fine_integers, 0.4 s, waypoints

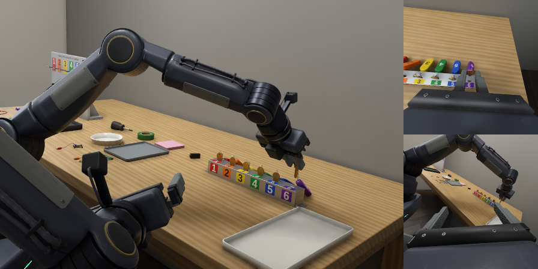R 450 -48 151, -8 99 -7, 90 10 43, 110. L 707 369 104, 42 56 -71, 80 -59 0, 20. Camera 626 -637 405, -15 96 -24, 98 17 6
44975,-4763,15103,-9293,-16141,-14337,11000,70706,36920,10388,-23470,-11831,-9618,2010

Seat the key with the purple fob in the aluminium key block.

45001,-4747,15095,-9300,-16141,-14337,11000,70051,36000,9188,-23476,-11847,-9555,23
